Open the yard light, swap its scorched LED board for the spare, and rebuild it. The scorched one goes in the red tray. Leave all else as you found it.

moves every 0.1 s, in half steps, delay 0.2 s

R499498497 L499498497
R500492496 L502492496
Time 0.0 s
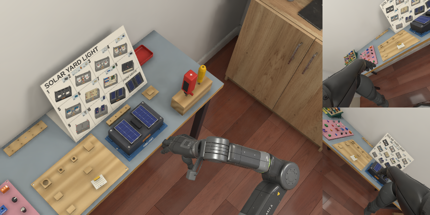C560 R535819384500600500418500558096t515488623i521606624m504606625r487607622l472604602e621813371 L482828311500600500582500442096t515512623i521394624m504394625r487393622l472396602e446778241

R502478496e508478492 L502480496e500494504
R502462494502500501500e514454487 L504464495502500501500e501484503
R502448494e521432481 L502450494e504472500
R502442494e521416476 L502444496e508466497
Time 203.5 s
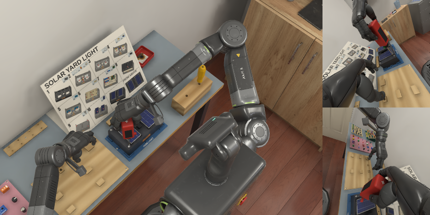C560 R490821415498600499402498478036t514520624i523570625m507570625r490544556l478542550e575760471 L453840398507599512449514415064t515492624i524414625m506414625r490460566l478461560e437796297

hold
hold
hold
hold
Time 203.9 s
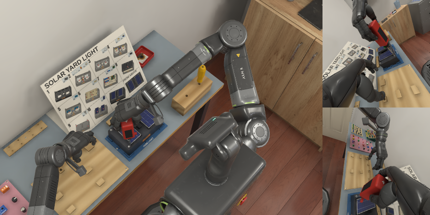C560 R490821415498600499402498478035t513520624i523570625m507571625r490544556l478542550e575760471 L453840398507599512449514415064t515492624i524414625m506414625r490460566l478461560e437796297

hold
hold
hold
R503512503
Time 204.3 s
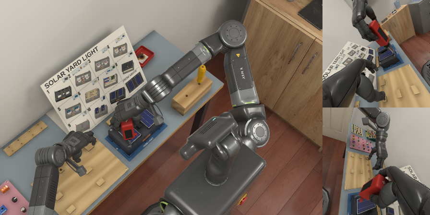C560 R490821415499600499402498478035t514520624i523570626m507571625r490544556l478542550e575760471 L453840398507599512449514415064t515492624i524414625m506414625r490460566l478461560e437796297

hold
hold
hold
Rt506547480i498474491m498475489
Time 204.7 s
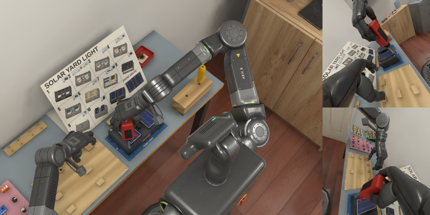C560 R490821415498600498402498478036t515520624i523570626m507571625r490543556l478542550e575760471 L453840398507599512449514415064t515492624i524414625m506414625r490460566l478461560e437796297

hold
hold
hold
hold
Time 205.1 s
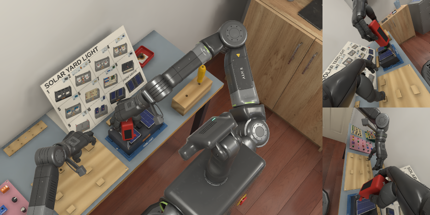C560 R490821415497600498402497478035t515520624i525570626m506570625r490543556l478542550e575760471 L453840398507599512449514415064t515492624i524414625m506414625r490460566l478461560e437796297

hold
hold
hold
hold
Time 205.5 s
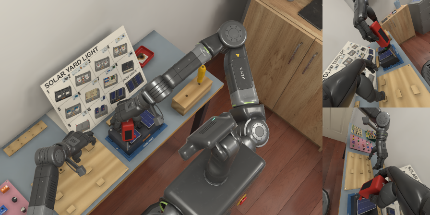C560 R490823416498600498402497478036t516520624i525570625m505570625r490543556l478542550e575761472 L453840398507599512449514415064t515492624i524414625m506414625r490460566l478461560e437796297

hold
hold
hold
hold
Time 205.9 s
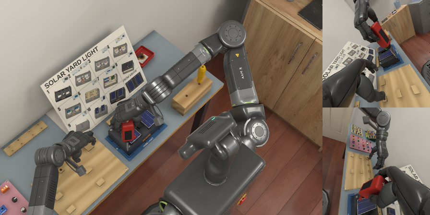C560 R490823416497600498402497478036t516520624i525570626m505570625r490544556l478542550e575761472 L453840398507599512449514415064t515492624i524414625m506414625r490460566l478461560e437796296

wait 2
R504486501500500500500
R506476503499500501500e511488497
R506472506
R506476503499500501500t504548479i496475491m500477489
R504482501
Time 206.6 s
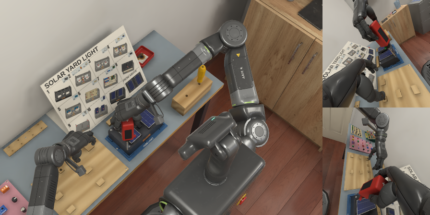C560 R490821416497600497402496479036t516519624i525570626m505570625r490544556l478542550e576760472 L453840398507599512449514415064t515492624i524414625m506414625r490460566l478461560e437796297

R503492500
hold
hold
hold
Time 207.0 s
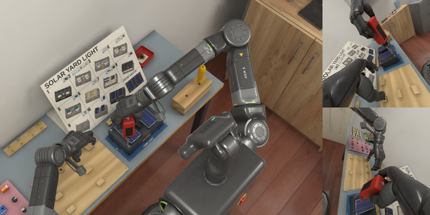C560 R490818417496600497402495479036t515520624i524570625m507570625r490544556l478542550e578760471 L453840398507599512449514415064t515492624i524414625m506414625r490460566l478461560e437796297

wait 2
R507496501
R509496503
R507498501
hold
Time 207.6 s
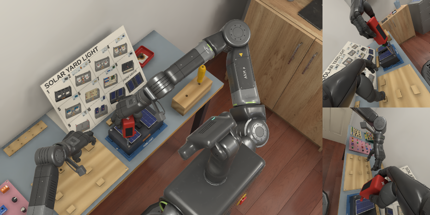C560 R491819416496600497402496479036t515520624i524570625m507570625r490544556l478542550e578760472 L453840398507599512449514415064t515492624i524414625m506414625r490460566l478461560e437796297

R504500498
R503500500
R503502500
R503502500
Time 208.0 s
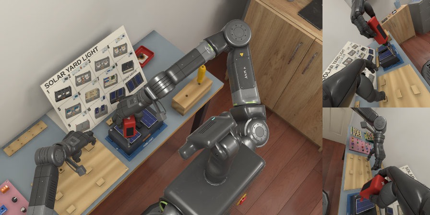C560 R491819417496600497402495479036t515520624i524570625m507570625r490544556l478542550e579760472 L453840398507599512449514415064t515492624i524414625m506414625r490460566l478461560e437796297

R504504498
R504506498
hold
R503506500t507548479m498476489
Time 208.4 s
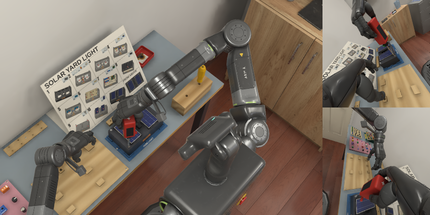C560 R491819417496600497402495479036t514520624i524570625m507570625r490544556l478542550e579760472 L453840398507599512449514415064t515492624i524414625m506414625r490460566l478461560e437796297

hold
hold
hold
hold
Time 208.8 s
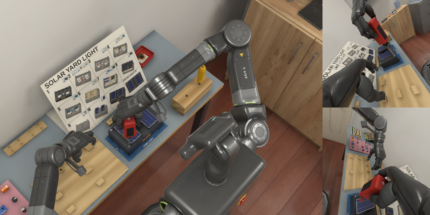C560 R491820417496600497402495479036t514520624i524569625m507570625r490544556l478542550e578760472 L453840398507599512449514415064t515492624i524414625m506414625r490460566l478461560e437796297

hold
hold
hold
hold
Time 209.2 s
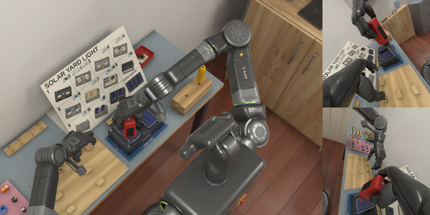C560 R491820417496600497402496479036t515520624i524570625m507570625r490544556l478542550e578760472 L453840398507599512449514415064t515492624i524414625m506414625r490460566l478461560e437796297

hold
hold
hold
hold
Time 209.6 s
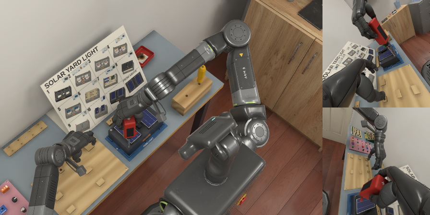C560 R491820417496600497402496479036t515520624i524570625m507570625r490544556l478542550e578760472 L453840398507599512449514415064t515492624i524414625m506414625r490460566l478461560e437796297

hold
hold
Rt508548479
hold
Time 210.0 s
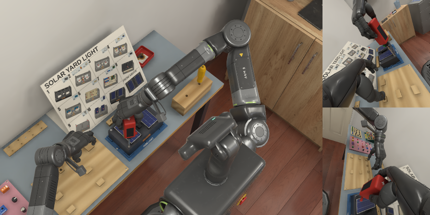C560 R491820417496600497402495479036t515520624i524570625m507570625r490544556l478542550e578760472 L453840398507599512449514415064t515492624i524414625m506414625r490460566l478461560e437796297

hold
hold
hold
hold
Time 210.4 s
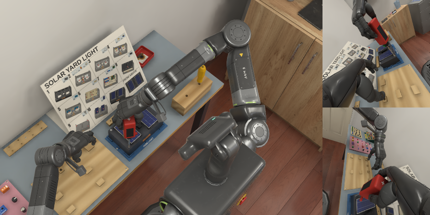C560 R491820417496600497402496479036t516519624i524570625m507570625r490544556l478542550e578761472 L453840398507599512449514415064t515492624i524414625m506414625r490460566l478461560e437796297

hold
hold
hold
hold
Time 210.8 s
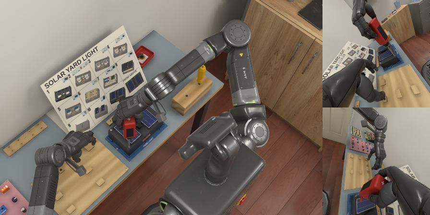C560 R491820417496600497402496479036t517519624i524570625m507570625r490544556l478542550e578761472 L453840398507599512449514415064t515492624i524414625m506414625r490460566l478461560e437796297

hold
hold
hold
hold
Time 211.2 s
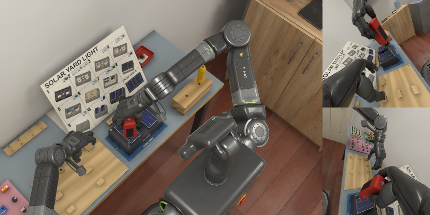C560 R491820417496600497402496479036t517519624i524570625m507570625r490544556l478542550e578761472 L453840398507599512449514415064t515492624i524414625m506414625r490460566l478461560e437796297

hold
hold
hold
Rt505548479
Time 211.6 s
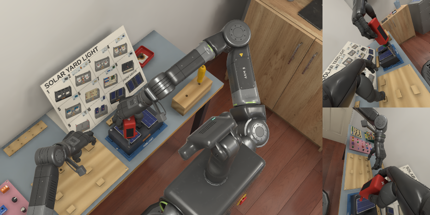C560 R491820417496600497402496479036t517519624i524570625m507570625r490544556l478542550e578761472 L453840398507599512449514415064t515492624i524414625m506414625r490460566l478461560e437796297

hold
hold
hold
hold
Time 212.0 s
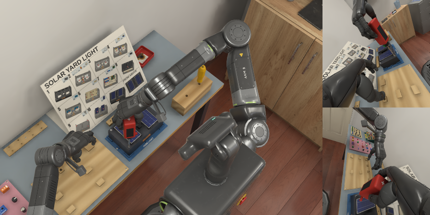C560 R491820417496600497402496479036t516519624i524570625m507570625r490544556l478542550e578761472 L453840398507599512449514415064t515492624i524414625m506414625r490460566l478461560e437796297

hold
hold
hold
hold
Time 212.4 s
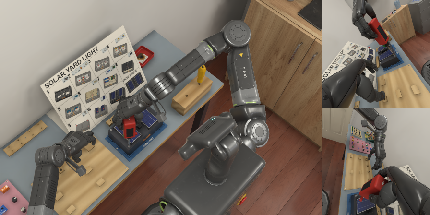C560 R491820417496600497402496479036t516519624i524570625m507570625r490544556l478542550e578761472 L453840398507599512449514415064t515492624i524414625m506414625r490460566l478461560e437796297

hold
hold
hold
hold
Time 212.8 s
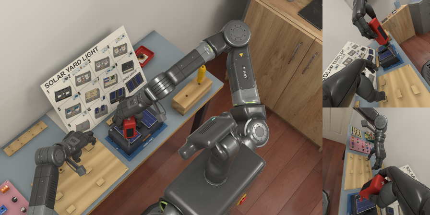C560 R491820417496600497402496479036t516519624i524570625m507570625r490544556l478542550e578761472 L453840398507599512449514415064t515492624i524414625m506414625r490460566l478461560e437796297

hold
hold
hold
hold
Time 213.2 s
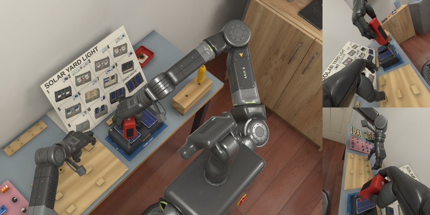C560 R491820417496600497402496479036t516519624i524570625m507570625r490544556l478542550e578761472 L453840398507599512449514415064t515492624i524414625m506414625r490460566l478461560e437796297

hold
hold
hold
hold
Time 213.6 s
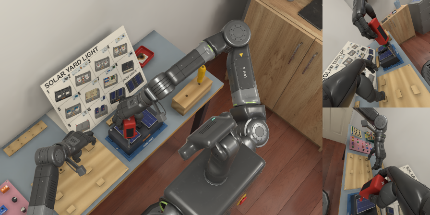C560 R491820417496600497402496479036t516519624i524570625m507570625r490544556l478542550e578761472 L453840398507599512449514415064t515492624i524414625m506414625r490460566l478461560e437796297

hold
hold
hold
hold
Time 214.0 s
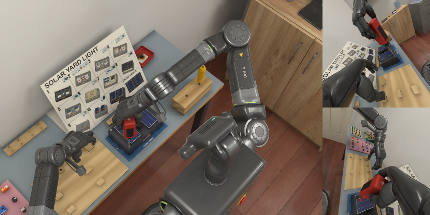C560 R491820417496600497402496479036t516519624i524570625m507570625r490544556l478542550e578761472 L453840398507599512449514415064t515492624i524414625m506414625r490460566l478461560e437796297

Rt504548479
hold
hold
hold
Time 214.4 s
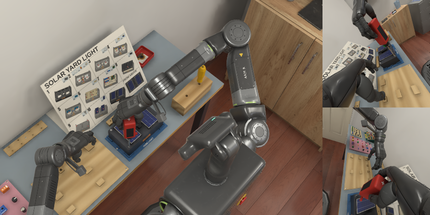C560 R491820417496600497402496479036t516519624i524570625m507570625r490544556l478542550e578761472 L453840398507599512449514415064t515492624i524414625m506414625r490460566l478461560e437796297

hold
hold
hold
hold
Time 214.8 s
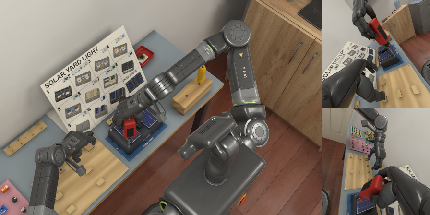C560 R491820417496600497402496479036t515520624i524569625m507570625r490544556l478542550e578761472 L453840398507599512449514415064t515492624i524414625m506414625r490460566l478461560e437796297

hold
hold
hold
R503496500
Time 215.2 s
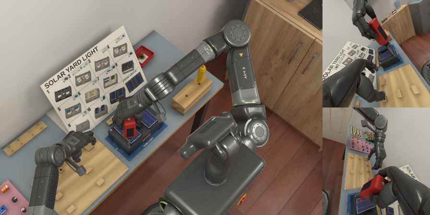C560 R491820417496600497402496479036t515520624i524569625m507570625r490544556l478542550e578761472 L453840398507599512449514415064t515492624i524414625m506414625r490460566l478461560e437796297

R503490500
R501488499500500500500
R500488500t507548479
hold
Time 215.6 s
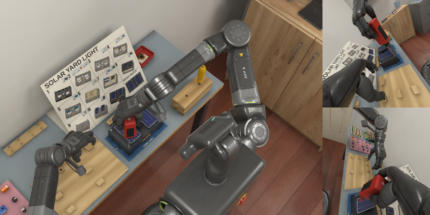C560 R492820417497600497402496479036t515520624i524569625m507570625r490544556l478542550e578761472 L453840398507599512449514415064t515492624i524414625m506414625r490460566l478461560e437796297

R503494500
hold
hold
hold
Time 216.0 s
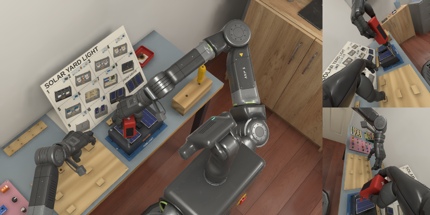C560 R491819417497600497402496479036t516519624i524570625m507570625r490544556l478542550e578760472 L453840398507599512449514415064t515492624i524414625m506414625r490460566l478461560e437796297

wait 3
R503498500
hold
R503500500
R504500498
R504502498
R503502500
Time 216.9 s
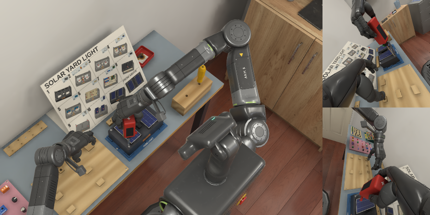C560 R491819417497600497402496479036t516519624i524570625m507570625r490544556l478542550e578760472 L453840398507599512449514415064t515492624i524414625m506414625r490460566l478461560e437796297

R503502500
R501500499
hold
hold
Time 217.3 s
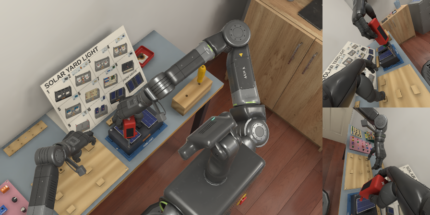C560 R491820417496600497402496479036t516519624i524570625m507570625r490544556l478542550e578761472 L453840398507599512449514415064t515492624i524414625m506414625r490460566l478461560e437796297

R503500500
hold
R503504500
R503508500
R503510500
R503512500
hold
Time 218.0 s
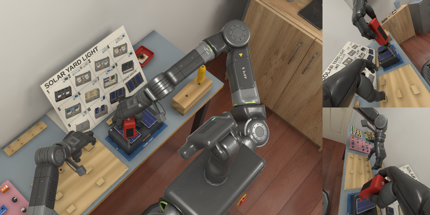C560 R491820417496600497402496479036t516519624i524570625m507570625r490544556l478542550e578761472 L453840398507599512449514415064t515492624i524414625m506414625r490460566l478461560e437796297

R503512500
hold
hold
hold
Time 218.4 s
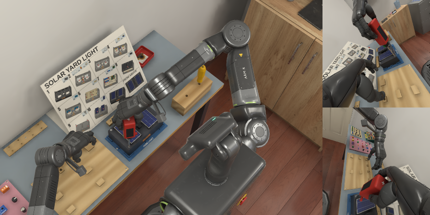C560 R491821417496600497402496479036t516519624i524570625m507570625r490544556l478542550e578761472 L453840398507599512449514415064t515492624i524414625m506414625r490460566l478461560e437796297

R503512500
hold
hold
R504512501
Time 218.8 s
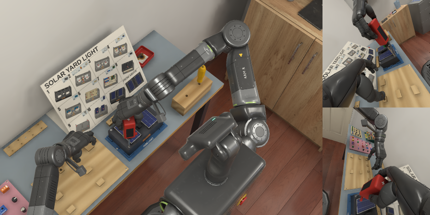C560 R491821417496600497402496479036t516519624i524570625m507570625r490544556l478542550e578761472 L453840398507599512449514415064t515492624i524414625m506414625r490460566l478461560e437796297

hold
hold
R503512500
hold
